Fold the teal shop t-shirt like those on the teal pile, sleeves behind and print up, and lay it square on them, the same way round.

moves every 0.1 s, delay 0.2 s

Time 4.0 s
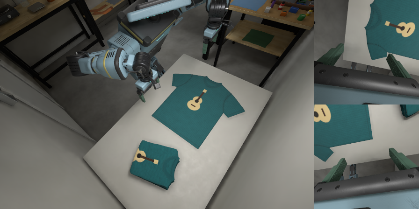C559 R468662365500600500438500421110e393613379 L556657436499600500438499421110e571616510

hold
B500498500
B500494500
B500489500
B500483500
B500478500
B499474500
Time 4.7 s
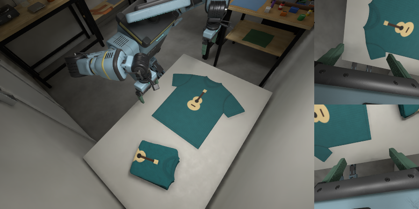C559 R466662363500600500438500421110e391613377 L554657433499600500438499421110e569616509

B499470500
B499467500
B500465500
B500465500
B500465500
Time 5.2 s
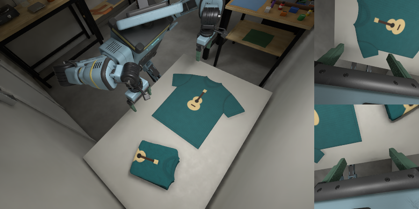C559 R456662350500600500438500421110e382613365 L544657421499600500438499421110e560616497

B499466500
B499468500
B499470500
B500473500
B500478500
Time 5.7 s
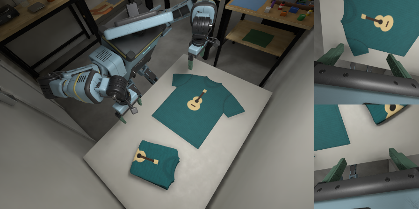C559 R444662335500600500438500421110e370613351 L532657406499600500438499421110e548616482

B500483500
B500488500
B500494500
hold
hold
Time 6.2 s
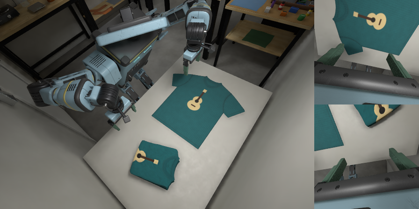C559 R438662328500600500438500421110e363613342 L525657398499600500438499421110e541616473

hold
R499500499
R498500497500500499500
R497500495501500498500
R495500492501501497500e492506500
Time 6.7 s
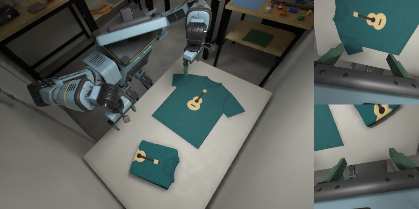C559 R438662328500600500438500421110e363613342 L526657399499600500438499421110e541616473

R493500490502501496500e490508501
R492501488502500496500e489511500
R490503486502500495500e487515499
R489503484502500494500e485518499
R489505483503500493500e486521498
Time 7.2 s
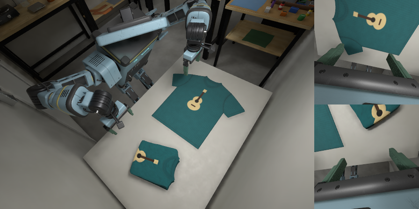C559 R434662322507600503438507422110e358617341 L526657399499600500438499421110e541616473

R489508482504499492500e486524498
R490511482504498492500e487527497
R492513483503497491500e489530496
R494516483504497491500e491531496
R497519484504495490500e496532494
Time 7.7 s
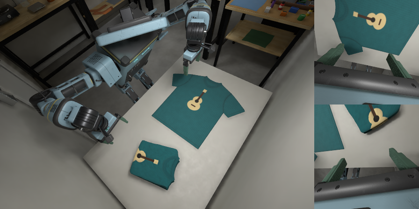C559 R429667313521597510442521422110e350630340 L526657399499600500438499421110e541616473

R501522485504494490500e499535493
R506524487504492490500e504536491
R512526490504490490500e510536490
R519526493503489491500e514535488
R526526495502488491500e520534488
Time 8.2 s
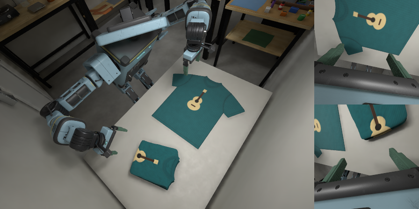C559 R430678305538590522458538418110e349649337 L526657399499600500438499421110e541615473

R532523498501486491500e526530487
R537524502500484491500e532528486
R542520505499483492500e535523487
R546517508498483493500e540518487
R549513511497482494500e543512488
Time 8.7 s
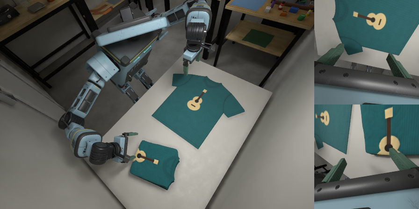C559 R447691304545582536488545412110e361667330 L526657399499600500438499421110e541616473

R550511514495481495500e545506489
R550508516494480496500e546501491
R548506517493480498500e547495493
R545504517491481500500e547490495
R541502517490482501500e543487498
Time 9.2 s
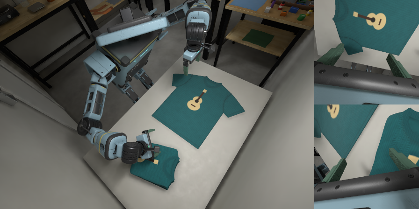C559 R473697311537581545525538411110e385672324 L526657399499600500438499421110e541616473

R537501515489483502500e541484500
R532499513489484503500e538481502
R528497511488486503500e534480503
R525495508487487503500e530479505
R521493505488488504500e530476506
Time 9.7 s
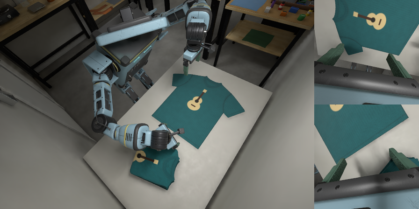C559 R494698319520590538553522418110e409665323 L526657399499600500438499421110e541616473

R519491503488489504500e528475507
R516491502488490504500e523479508
R513490500488491503500e518481508
R511490499489493503500e515481508
R510491498491494503500e514482508
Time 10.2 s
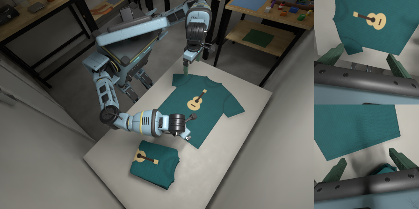C559 R504693322507598518569509428110e425652327 L526657399499600500438499421110e541616473

R508492498492495503500e512486507
R506491498493496502500e509488505
R504492498494497502500
R502494498496498501500
R502497499
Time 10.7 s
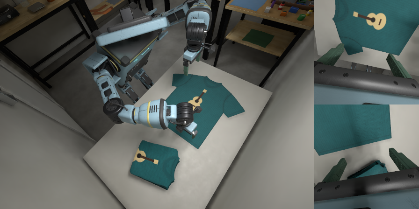C559 R509689320501600503575501434110e432644331 L526657399499600500438499421110e541616473

hold
R500500500500500500500
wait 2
R500502500 L505502501500503500500
R501504500500500500496 L511503502500507500495
R501506500 L514504502500509500500
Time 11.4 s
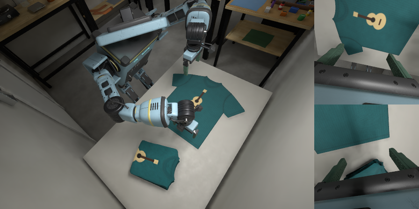C559 R509687320500600500576500435110e433642332 L526657399499600500438499421110e541616473

R501506500500500500497 L515505502500510500492
R501507500 L516506502500511500500
R501507500500500500497 L517507503500512500496
R501508500 L519509503500513500500
R501508500500500500497 L520510503500514499495
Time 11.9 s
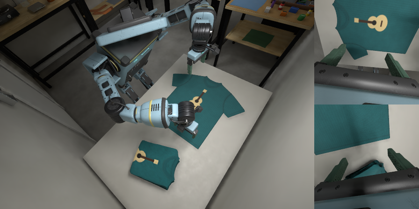C559 R510690320500600500576500435103e434644331 L533659400499600500426499433101e543619475

R501509500 L520511502501514499500
R501509500500500500496 L520512502501515500495
R501509500 L521515502500516500500e505508504
R501509500500500500496 L522516503500516500495
R501510500 L521517503500517500500
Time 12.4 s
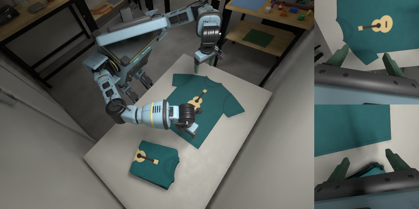C559 R510695320500600500576500435093e434646331 L544665401499600501411499455087e547625476

R502511500500500500496e502500501 L522519502500517500495
R502511500e502500501 L522520501500518500500
R502509500499500500496e502505500 L522520501500518499495
R501511500e501505500 L520522502500518499500
R501510500500500500496e502506500 L520522502500518500495
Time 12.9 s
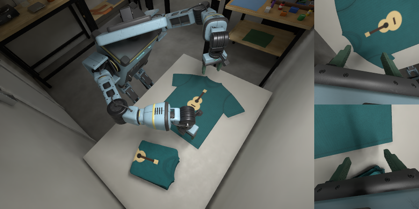C559 R511700320500600500576500435085e435647331 L556675402499600500401499486077e550631478

R502509500e502504501 L520521501500517500500
R501512500500499501497 L520524501500517500495
R501509499 L519522500500517499500
R501511500500500500496 L517524501500517500500
R502509500 L516522500500516500500
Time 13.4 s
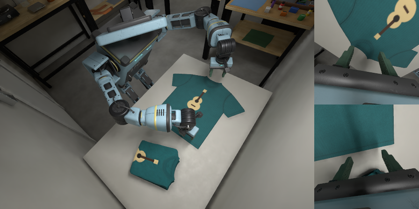C559 R512706320500600500576500436074e436650332 L567687403500600500402500520062e552638478

R501509500500500500497 L516521500500514500500
R501509500 L514522499500512500500
R501508500500500500497 L513524499500510500497
R501507500 L512524499500510499500
R501507499 L511523500500509499500
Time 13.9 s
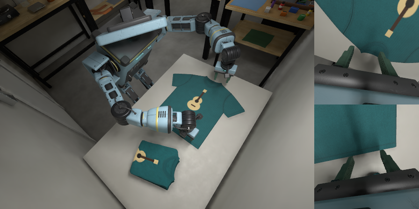C559 R513711320500600500576500436067e437653332 L576699403499600500411499546062e552646476

R501507500 L510522500500508500500
R501506500500500500496 L509521499500508500500
R500506500 L508518499500507500500e498507495
R500505500 L506516499500506500500e498505496
L504509499
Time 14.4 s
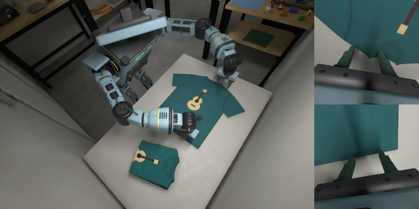C559 R513715320500600500576500436060e437655332 L582712403500600500420500560059e552653474

L501503500
hold
hold
R500502499 L502502499
R500505497 L504504498
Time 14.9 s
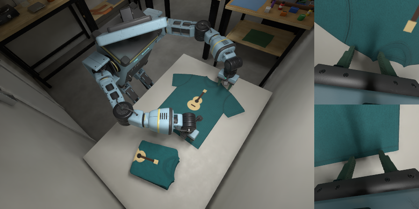C559 R513716320500600500576500436060e437656332 L584716403500600500424500565059e551655472

R500507497 L504506498
R500507497 L503507498
R499507498 L502508499
R499508499 L501507499
R500508500 L501507500
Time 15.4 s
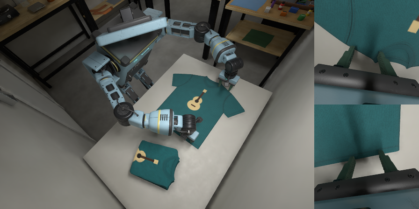C559 R513719319500600500577500436060e438657333 L585719402500600500424500565059e550657470

R500506500 L500506500
L500504500
L500501500
R500500500
hold
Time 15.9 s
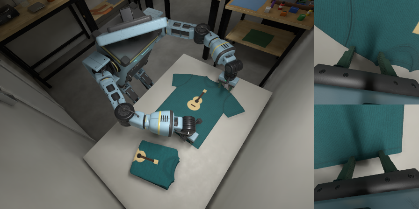C559 R513722318500600500576500436060e438659333 L586722402500600500424500564059e550658470

hold
R500502500 L500501500
R500503500 L500502500
L500502500
L500501500
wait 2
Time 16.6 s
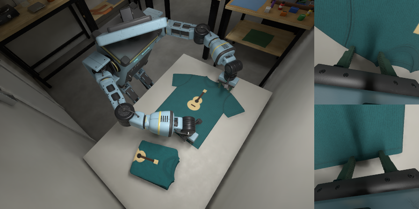C559 R513723318500600500576500436060e438660333 L586723402500600500424500564059e550659470

R500502500 L500501500
R500503500 L500503500
hold
hold
hold
R500503500 L500501500
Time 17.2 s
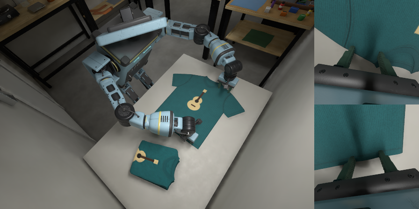C559 R513723318500600500576500436060e438660333 L585724402500600500424500564059e550659470

R500504500 L500503500
hold
hold
R500504500500500500494 L500502500500500500495
hold
hold
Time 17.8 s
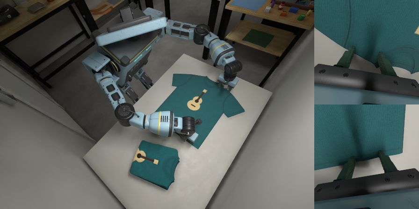C559 R513723318500600500576500436060e438660333 L585724402500600500424500564059e550659469

R500504500
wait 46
R500504500500500500494 L501502500500500500494
hold
hold
hold
hold
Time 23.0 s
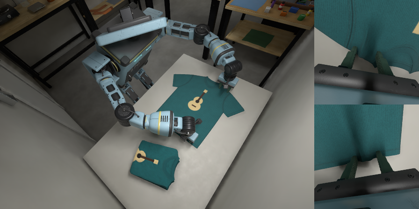C559 R513723318500600499576499436048e438660333 L585724402500600500424500564049e550660470

hold
hold
hold
hold
hold
hold
hold
hold
hold
hold
hold
hold
hold
hold
hold
hold
hold
hold
hold
hold
hold
hold
hold
hold
hold
hold
hold
hold
hold
hold
hold
hold
hold
hold
hold
hold
hold
hold
hold
hold
hold
hold
hold
hold
hold
R500504500500500500494 L500502499500500500494
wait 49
R500504499501500500494 L500502500500500500493
hold
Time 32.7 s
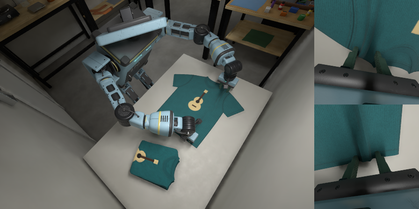C559 R513723319500600499577499436042e438660333 L585724402500600500424500565043e550660469

hold
L501502500
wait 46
R500504500500500501494 L501502500500500500494
hold
R499504500500500500494
R499504499 L500502500
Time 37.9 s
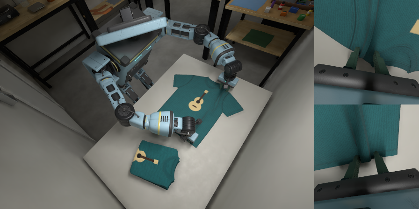C559 R513723318500600500576500436036e438660333 L585724402500600500424500565033e550660470

hold
hold
R499504499500500501494 L500502500500500500494
hold
hold
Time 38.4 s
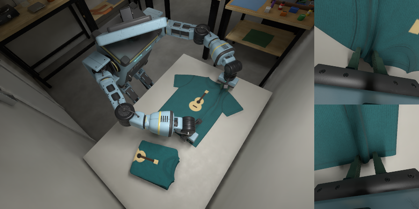C559 R513723319500600500577500436030e438660333 L585724402500600500424500565030e550660470

R500504500500500500500 L501502500
R500504500500500500494 L501502500501500500494
hold
R499504499
hold
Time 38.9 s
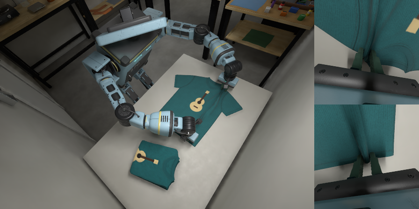C559 R513723319500600500577500436018e438660333 L585724402500600500424500565018e550660470

R499504499500500500494 L500502500500500500494
hold
hold
R500504499500500501496 L501502500500500500496
hold
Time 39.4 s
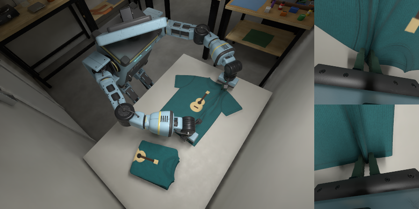C559 R513723318500600500577499436013e438660333 L585724402500600500424500565012e550660470

R499504500500500500497
hold
R500504499500500500503
hold
hold
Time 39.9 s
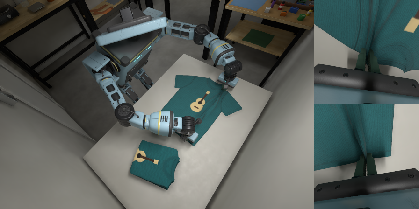C559 R513723319500600500577499436005e438660333 L585724402500600500424500565007e550660470

R500501500 L500501500
hold
R501501499 L501501500
hold
R500501500
R500501500500500500495 L500501500500500500495
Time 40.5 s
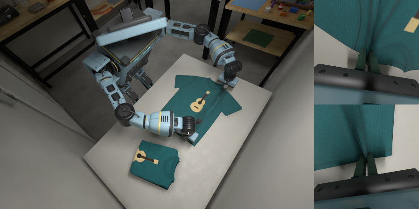C559 R513723318500600500577500436006e438660333 L585724402500600500424500565007e550660470

hold
hold
hold
hold
R500497499500500499500 L501497499
R501493499499500499500 L501492499499500499500
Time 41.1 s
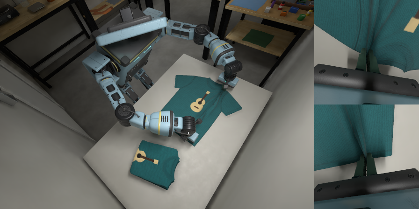C559 R513723318500600499577499436004e438660333 L585724402500600500424500565005e550660470

R501488499499500499500 L501488499498500498500
R502485499498500498500 L501485499498500498500
R502483498498500497500 L501484499498500498500
R502483497498500498500 L502482499498499497500
R502481497498500498500 L502480499498499497500
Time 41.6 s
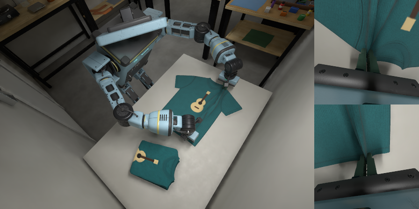C559 R514719318503600497577496436004e437658332 L586719401502600498424503565005e551657472

R503479499498499497500 L502479499498500497500
R502479498498499497500 L502479499498500497500
R502479498498500497500 L501479498497499497500
R503479498498500497500e497487499 L501479498497499497500e501486507
R503480498498500497500 L502479499498500497500
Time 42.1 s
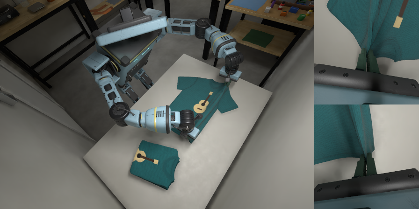C559 R515708317508599494577490437004e434653331 L587708401507600494424509564005e552652475

R502480498498500497500 L502480499498500497500
R502481498498500498500 L501481499498500497500
R502482498498499498500 L502482499498500497500
R502484498498499498500 L502484499498500498500
R502487498498500498500 L501487499498500498500
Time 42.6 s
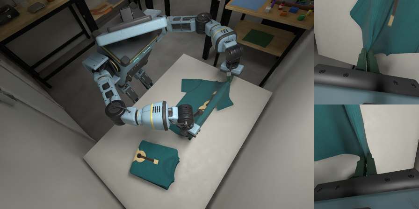C559 R516697316513599490576484437004e433648330 L587697400513599490424517563005e553646478

R501489498498500498500 L501488499
R500493499 L501493500
hold
L500500499
hold
